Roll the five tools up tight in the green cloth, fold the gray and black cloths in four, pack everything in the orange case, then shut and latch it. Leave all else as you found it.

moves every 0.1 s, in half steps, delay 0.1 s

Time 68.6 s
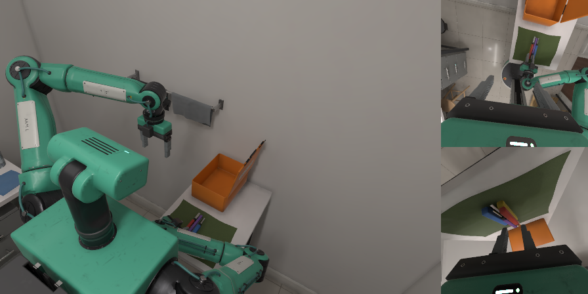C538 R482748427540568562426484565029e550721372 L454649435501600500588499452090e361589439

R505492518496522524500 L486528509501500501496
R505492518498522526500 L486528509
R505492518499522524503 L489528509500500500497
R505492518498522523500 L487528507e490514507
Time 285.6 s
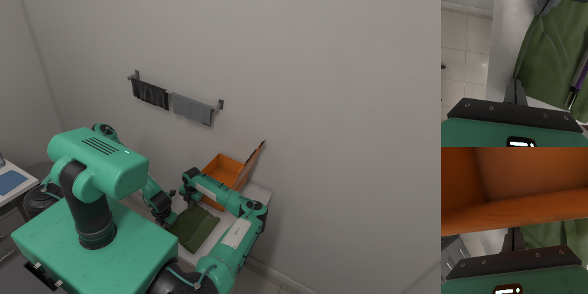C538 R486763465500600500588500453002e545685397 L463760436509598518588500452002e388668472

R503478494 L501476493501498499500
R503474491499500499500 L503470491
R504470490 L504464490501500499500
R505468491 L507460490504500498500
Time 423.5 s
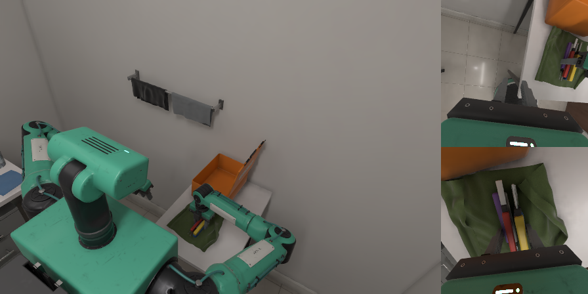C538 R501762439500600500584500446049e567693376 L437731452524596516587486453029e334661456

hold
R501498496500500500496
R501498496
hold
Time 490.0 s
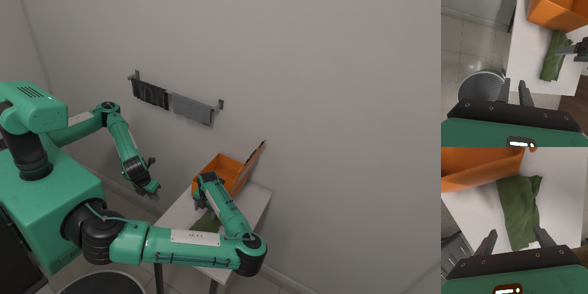C538 R504742440499600500584501445080e534670354 L448721442527595515587482454020e382663511

R511498483 L511498480500498500500 B506516494
R511498483501498499500 L512498479 B506516494
R512498484501496499500 L512498479500498500500 B505516494
R512498484 L511498480 B505516494
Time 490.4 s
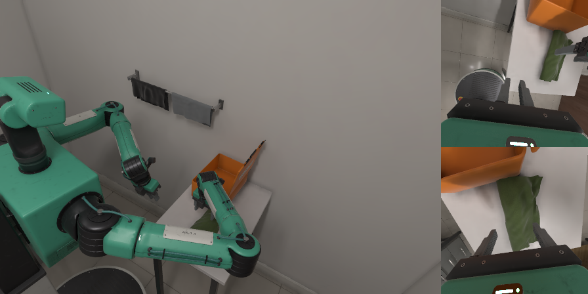C538 R503742440500600500584500445080e529670353 L448721443527595515587483453020e386663513

R510496484500498500500 L509498479501498499500 B505515495
R511498486 L509498481500496500500 B505515495
R512498484500498500500 L511498480 B505515495
R511498486 L511498483499498499500 B505514494
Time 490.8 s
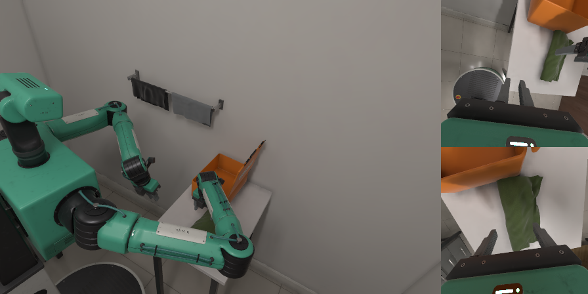C538 R503742440500600500584500445080e524669352 L448721443527595515587483454020e389664515

R510496487500498500500 L508498483500498497500 B504513495
R510498487 L508498483501498499500 B504513495
R508498489500498500500 L508498483 B504512496
R508498489 L508500486500498500500 B504512496
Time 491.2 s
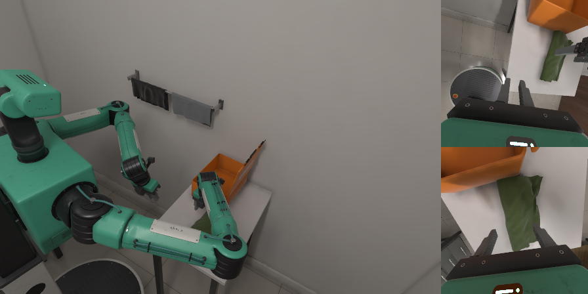C538 R503742440500600500583500445080e520669351 L448721442527595515587482454020e391664516

R507498490500498500500 L507500487 B504511496
R507498490 L505498486 B504510496
R505498491 L505498486 B503509497
R504498490499498499500 L505498489500498500500 B502509497
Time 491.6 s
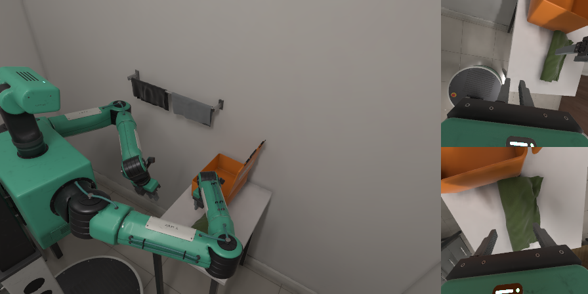C538 R503742441500600500584500445080e516669350 L448721443527595515587483453020e393664517

R503496491e501490496 L503498491 B502508497
R503496494 L501498493 B502506497
R504498496 L501498493 B502505498
R503500494 L504498493500498500500 B502505499
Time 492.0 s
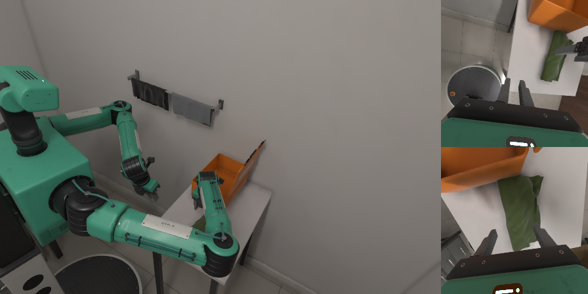C538 R503742441500600499584500445080e514667351 L447721443527595515587483453020e394664518

R500498494500498500500 L501498496 B502504499
L497498497
R499496499 L497498497 B500501499
hold
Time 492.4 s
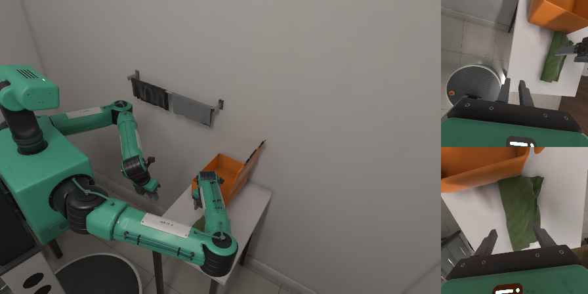C538 R503742441500600499584500446080e512667351 L448721443527595515587483454020e394664518

hold
hold
hold
R494514500500500500495
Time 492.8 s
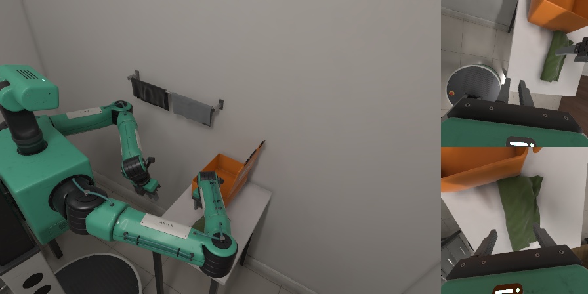C538 R503742440500600499584500446080e512667351 L448721443527595515587483454020e394664518

R491532497
R489540497501500499494
R489538497501500499495
R493530499
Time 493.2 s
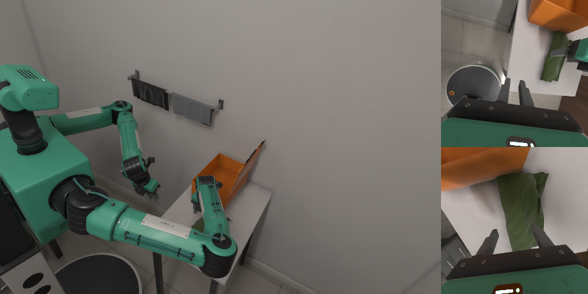C538 R502749440500600500584500445070e512669351 L448721443527595515587483454020e394664518

R497526500
R497524500
R496524499
R497522500
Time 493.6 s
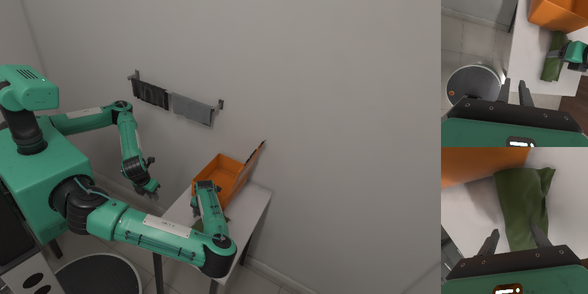C538 R501756440500600500584500446070e512672352 L448721443527595515587483454020e394664518

R497522500
R497524500
R497522500
R497512500
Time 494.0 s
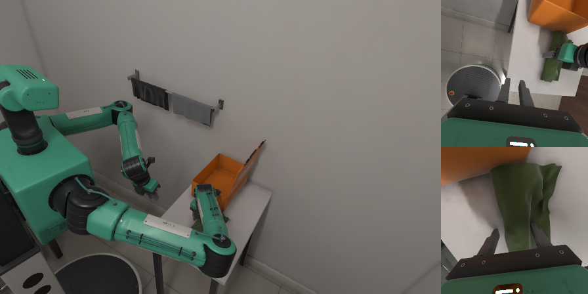C538 R501761440500600500584500446070e512674354 L448721443527595515587483454020e394664518

hold
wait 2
R501498499500498500492
R503500497
R500498497501500501495
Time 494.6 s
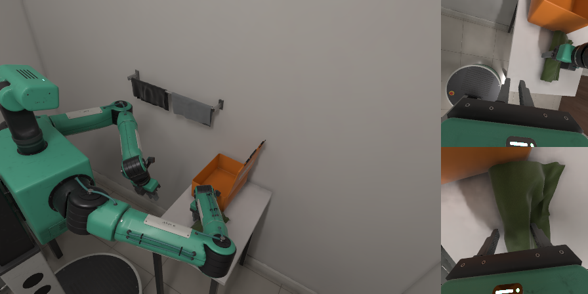C538 R501763440500600500584500446062e512675354 L448721443527595515587483454020e394664518

R499498499
R497498500500500500500
hold
hold
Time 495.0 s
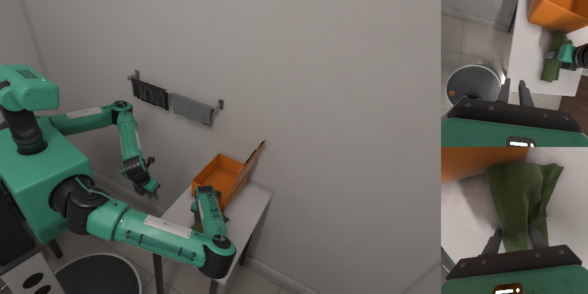C538 R502763440500600500584500446057e512675353 L448721443527595515587483454020e394664518

R497498500500500500495
hold
R499498499500500500497
hold
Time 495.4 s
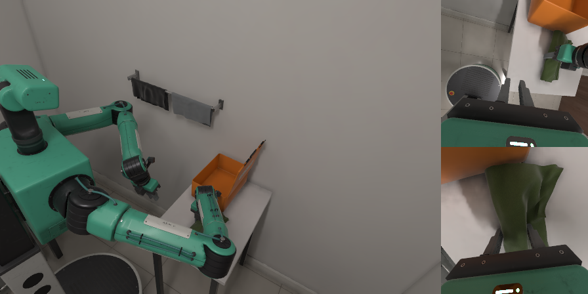C538 R502763440500600500584500446053e512675354 L448721443527595515587483454020e394664518

hold
R497498500500500500497
hold
R497498500500500500496
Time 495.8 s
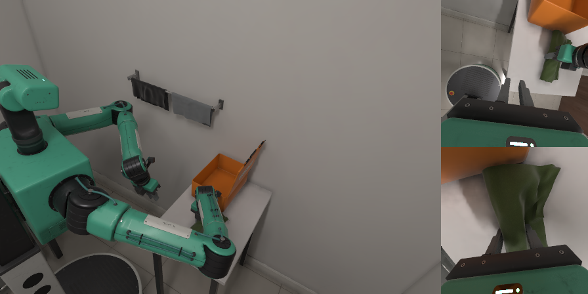C538 R502763440499600500584501446047e512675353 L448721443527595515587483454020e394664518

hold
hold
R497498500500500500492
hold
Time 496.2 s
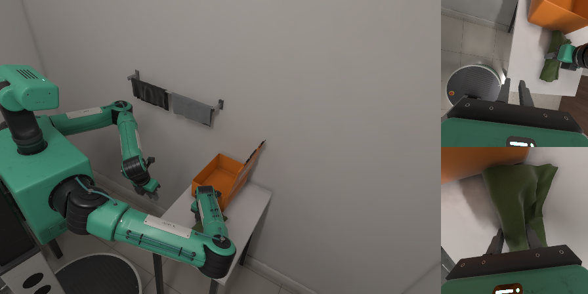C538 R502763440499600500584501446045e512675353 L448721443527595515587483454020e394664518

R497498500500500500492
hold
hold
hold
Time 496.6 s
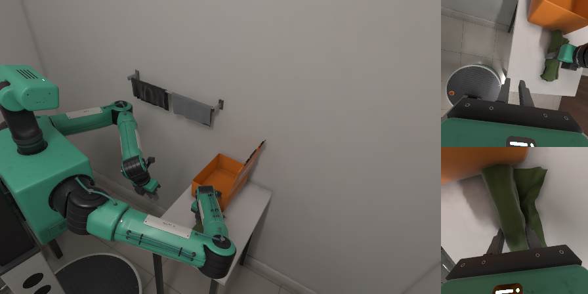C538 R502763440499600500584501446044e512675353 L448721443527595515587483454020e394664518

hold
hold
hold
hold
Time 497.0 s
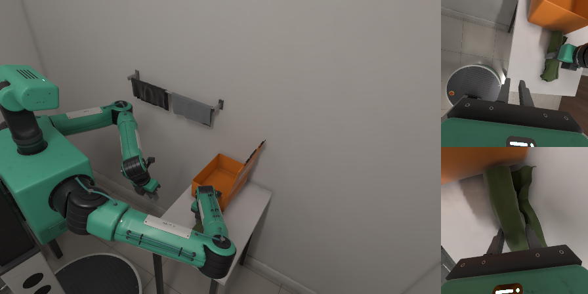C538 R502763440499600500584501446043e512675353 L448721443527595515587483454020e394664518

hold
hold
hold
hold
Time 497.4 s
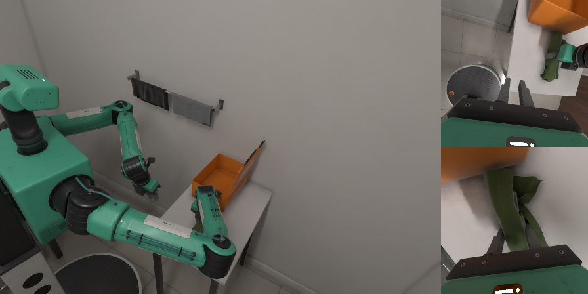C538 R502763440499600500584501446044e512675353 L448721443527595515587483454020e394664518

hold
hold
hold
hold
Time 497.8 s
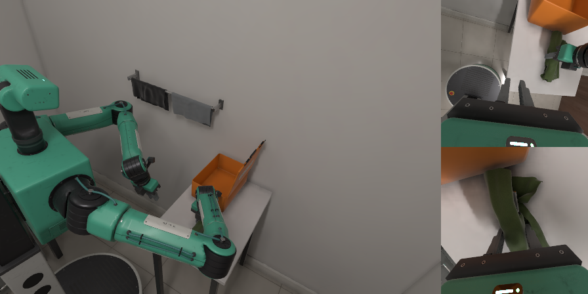C538 R502763440499600500584501446044e512675353 L448721443527595515587483454020e394664518

hold
hold
hold
hold
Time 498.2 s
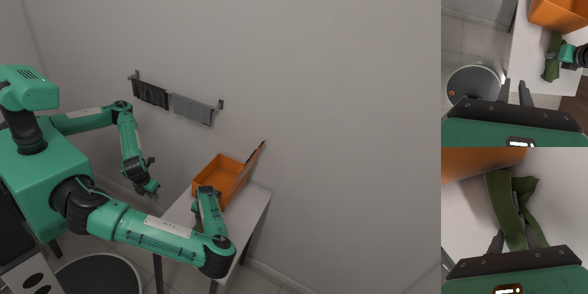C538 R502763440499600500584501446043e512675353 L448721443527595515587483454020e394664518

hold
hold
hold
R496498502
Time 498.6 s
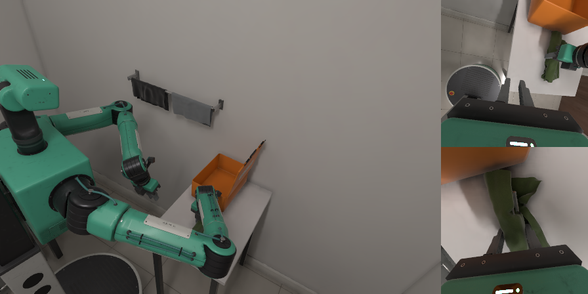C538 R502762440500600500584500446044e512675353 L448721443527595515587483454020e394664518

hold
hold
hold
hold
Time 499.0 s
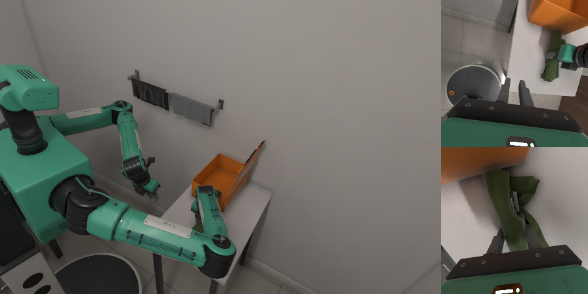C538 R502763440499600500584501446044e512675353 L448721443527595515587483454020e394664518

hold
hold
hold
hold
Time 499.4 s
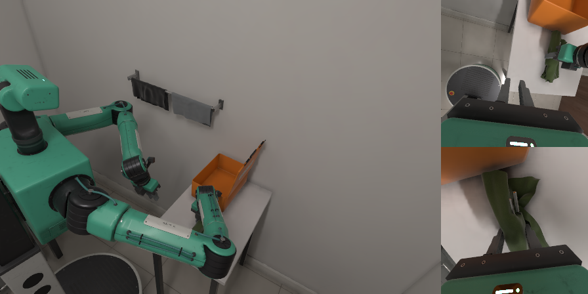C538 R502763440499600500584501446043e512675353 L448721443527595515587483454020e394664518

hold
hold
hold
hold
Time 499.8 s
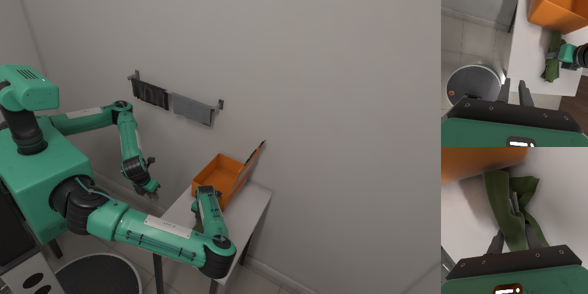C538 R502763440500600500584500446044e512675353 L448721443527595515587483454020e394664518

hold
hold
hold
hold
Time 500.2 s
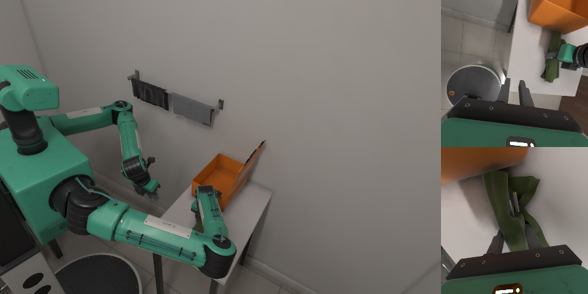C538 R502762440500600500584500446044e512675353 L448721443527595515587483454020e394664518

hold
hold
hold
hold
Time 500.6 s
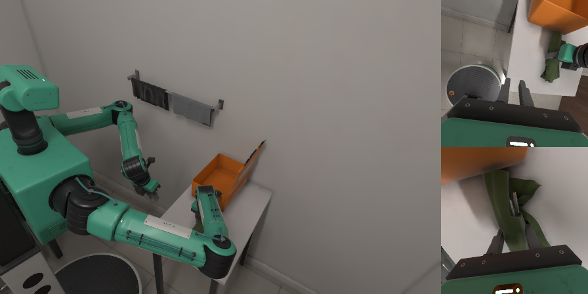C538 R502763440500600500584500446044e512675354 L448721443527595515587483454020e394664518

hold
hold
hold
hold
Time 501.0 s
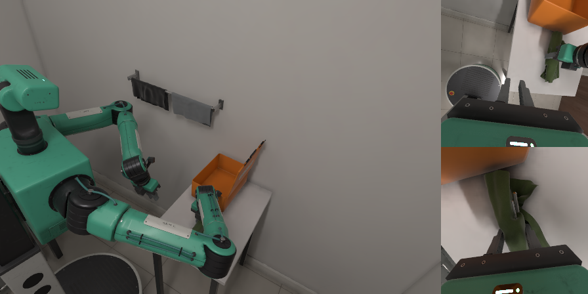C538 R502762440499600500584501446044e512675353 L448721443527595515587483454020e394664518

hold
hold
hold
hold
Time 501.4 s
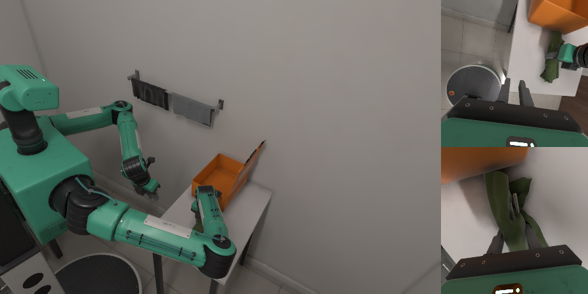C538 R502762440499600500584501446044e512675353 L448721443527595515587483454020e394664518

hold
hold
hold
hold
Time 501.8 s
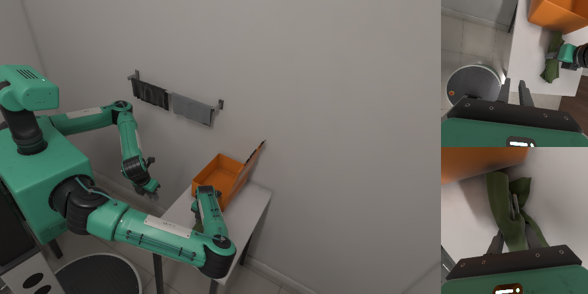C538 R502762440500600500584500446044e512675354 L448721443527595515587483454020e394664518

hold
hold
hold
hold
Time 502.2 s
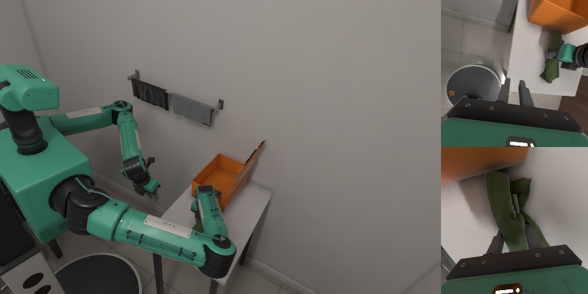C538 R502762440500600500584500446044e512675354 L448721443527595515587483454020e394664518

hold
hold
hold
hold
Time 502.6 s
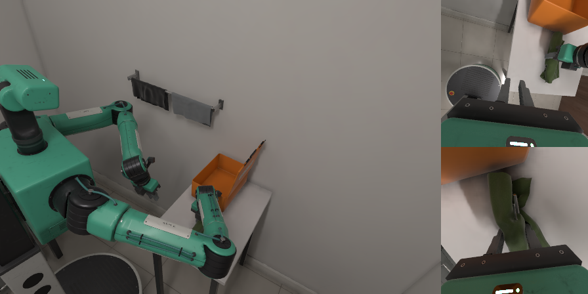C538 R502762440499600500584501446044e512675353 L448721443527595515587483454020e394664518

hold
hold
hold
hold
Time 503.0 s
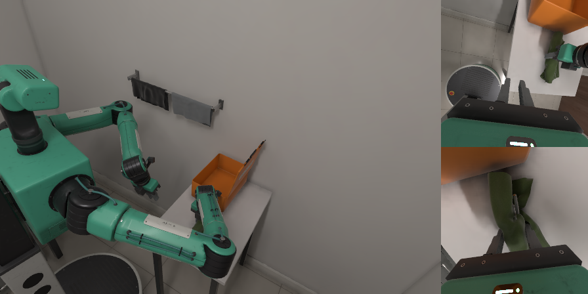C538 R502762440499600500584500446044e512675354 L448721443527595515587483454020e394664518

hold
hold
hold
hold
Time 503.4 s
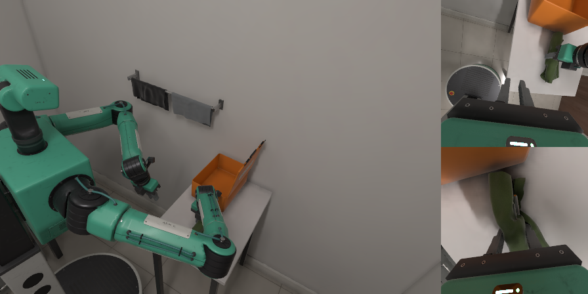C538 R502762440499600500584501446044e512675353 L448721443527595515587483454020e394664518

hold
hold
hold
hold
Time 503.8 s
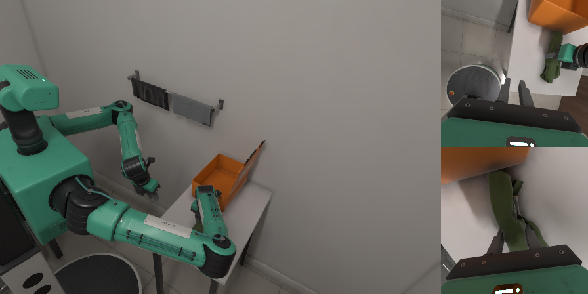C538 R502762440499600500584501446044e512675353 L448721443527595515587483454020e394664518

hold
hold
hold
hold
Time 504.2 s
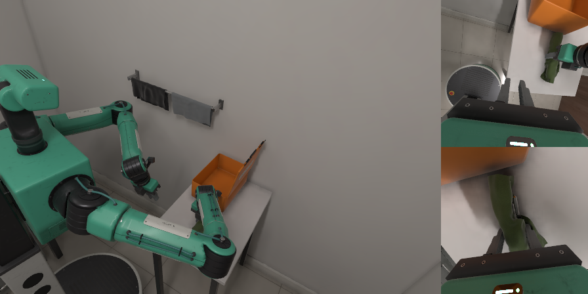C538 R502762440499600500584501446044e512675353 L448721443527595515587483454020e394664518

hold
hold
R499498499501500501492
hold
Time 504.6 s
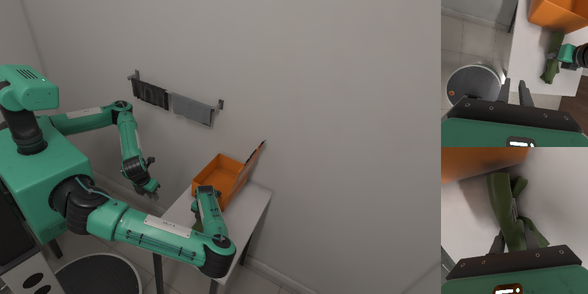C538 R502763440499600500584501446037e512675354 L448721443527595515587483454020e394664518

R497498500
R497498500500500500492
R497498500
R497498500500500500492
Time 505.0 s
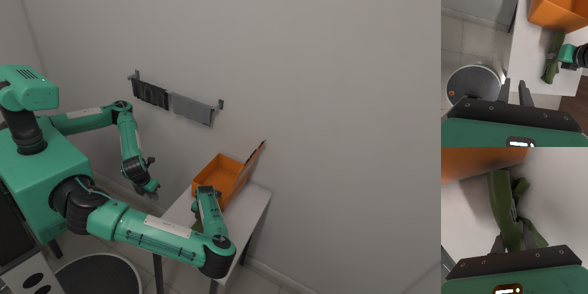C538 R502763440499600500584501446033e512675353 L448721443527595515587483454020e394664518

R497498500
hold
hold
hold
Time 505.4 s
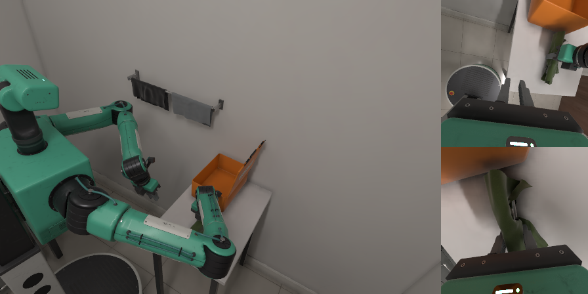C538 R502763440499600500584501446033e512675353 L448721443527595515587483454020e394664518

hold
hold
hold
hold
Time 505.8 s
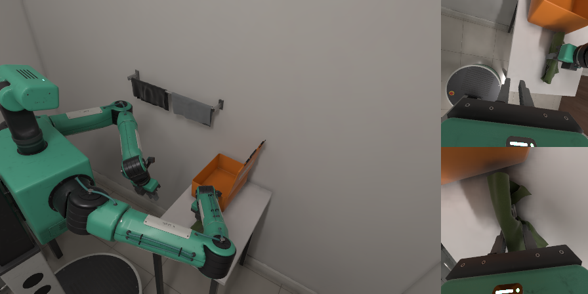C538 R502762440498600501584502446032e512675353 L448721443527595515587483454020e394664518

hold
hold
hold
hold
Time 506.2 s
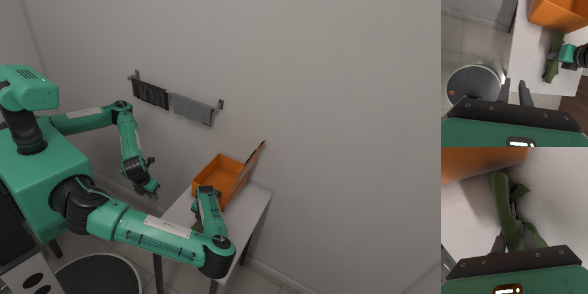C538 R502762440499600501584501446033e512675353 L448721443527595515587483454020e394664518

hold
hold
hold
hold
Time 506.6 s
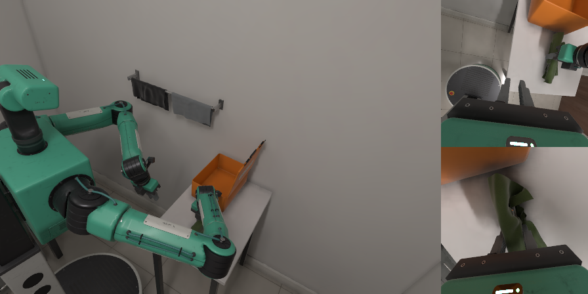C538 R502762440498600501584502446032e512675353 L448721443527595515587483454020e394664518

hold
R497498500
hold
R497500500500500500500
